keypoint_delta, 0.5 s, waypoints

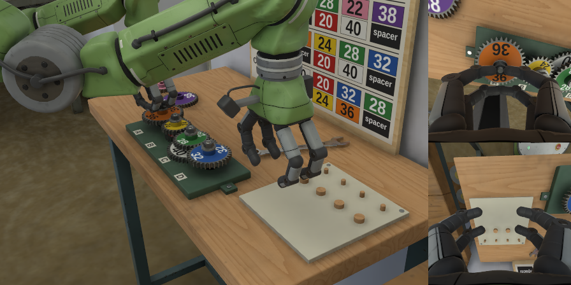R 72 359 579, 0 100 0, -48 0 88, 55, tips 19 -35 135, 18 35 135, -18 35 135, -18 -35 135. L -159 404 937, 1 100 0, 64 0 -77, 11, tips 19 14 130, 18 -13 131, -18 -4 127, -18 7 128. Base. Camera 466, -3 47 88, 100 7 0

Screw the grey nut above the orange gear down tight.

R500500500503501496499501504t500500500i500500500m500500500r500500500 L497501509482501505517500496t499482489i500529479m500519486r500480486 B500500500
